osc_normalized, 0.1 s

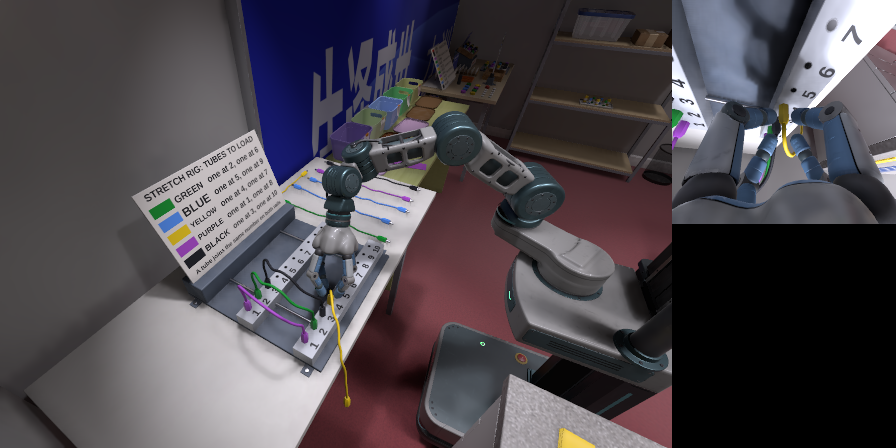R 587 287 896, -13 48 -87, -85 40 35, 33, tips 0 -26 158, 26 0 157, 0 26 157, -26 0 157. Base. Camera 384 711 1515, 31 -69 -66, -91 -42 1

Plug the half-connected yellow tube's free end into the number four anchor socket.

[-0.005, -0.057, 0.037, 0.000, 0.000, 0.000, 0.58, 0.000, 0.000, 0.000, 0.000, 0.000, 0.000, 0.000, 0.000, 0.000, 0.000, 0.000, 0.000, 0.000, 0.000, 0.000]
